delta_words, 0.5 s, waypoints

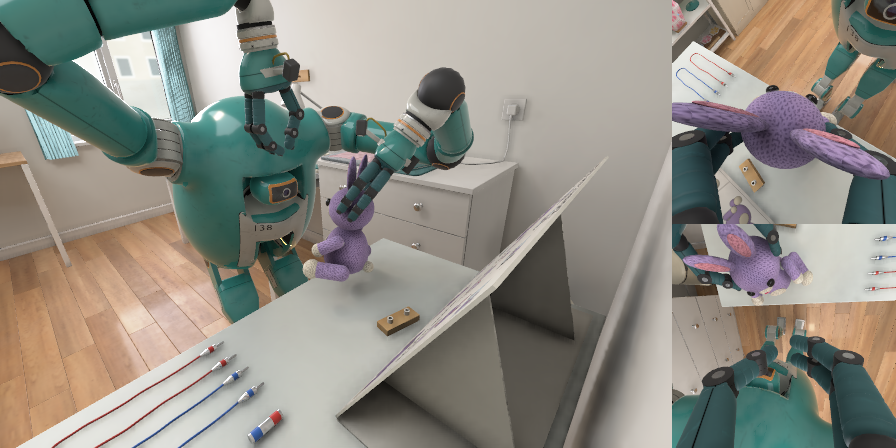R -100 95 576, 9 99 11, -69 15 -70, 13, tips 0 -16 145, 12 14 146, -12 15 146. L 23 207 550, -62 78 -3, 20 20 96, 81, tips 0 49 145, 12 -49 147, -12 -48 146. Base. Camera 380, -2 40 91, 100 5 0

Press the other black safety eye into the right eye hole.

R left 5 near 2 tipaway 0 open 1t500500500i500500500m500501500 L left 7 down 22 near 23 tipaway 3 cw 8 tipright 12 close 15t500473497i500523498m500522498
